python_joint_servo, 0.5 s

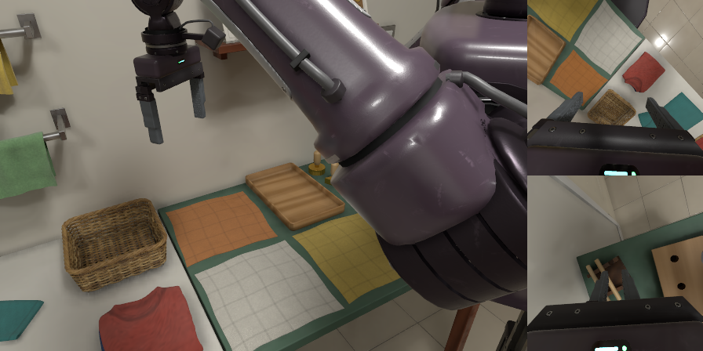R joints -14 105 -43 76 -32 5 46, 263 -762 93, 2 -35 -93, -64 71 -29, 23. L joints 131 0 -117 73 -78 47 159, 512 -17 406, 0 0 -100, 0 100 0, 110. Torso joints 801. Base. Camera 102 451 648, 40 -76 -51, -89 -45 -4
right.servo_j([-0.247, 1.830, -0.755, 1.326, -0.557, 0.093, 0.806])
right.gripper.move(0.023)
left.servo_j([2.294, -0.008, -2.046, 1.279, -1.356, 0.822, 2.768])
left.gripper.move(0.110)
torso.move(0.801)
base.move(0.000, 0.000, 0.000)

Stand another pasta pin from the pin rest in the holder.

right.servo_j([-0.146, 1.379, -0.174, 1.062, -1.059, -0.514, 0.073])
